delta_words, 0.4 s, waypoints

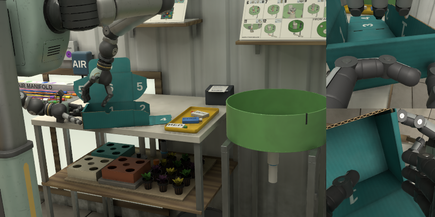R -313 447 1737, -33 94 6, -93 -34 17, 56, tips 0 -38 145, 23 35 147, 0 36 147, -23 36 147. L -366 514 1746, 96 17 -21, -22 7 -97, 126, tips 0 74 146, 23 22 99, 0 -80 143, -23 -67 150. Base. Camera 1371, -2 28 96, 100 6 0

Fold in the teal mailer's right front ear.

R right 8 up 7 near 2 tipnear 3 tipright 12 close 1t500500500i500500500m500500500r500500500 L right 0 tipaway 0t500500500i500500500m500500500r500500500
